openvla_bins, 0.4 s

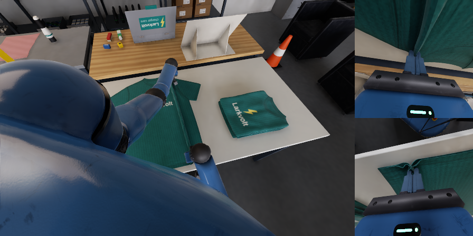R 80 210 726, -4 35 94, -97 20 -11, 5. L -58 -308 1024, -10 4 99, -98 19 -11, 5. Base. Head 32 60. Camera 750, 0 -50 -86

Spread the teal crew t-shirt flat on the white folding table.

127 128 128 128 129 128 0 128 128 128 127 127 127 0 128 128 128 128 128
